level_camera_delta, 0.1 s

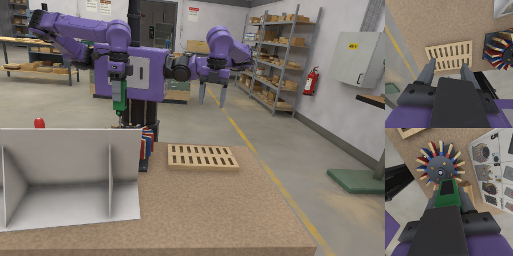R -240 238 875, 1 100 -1, -3 -1 -100, 46. L 91 223 854, 0 100 0, -97 0 23, 63. Base. Camera 515, 4 36 93, 99 -10 0

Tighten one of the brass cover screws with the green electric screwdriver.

R499508499501500501490 L500501498500500500500 B500500500
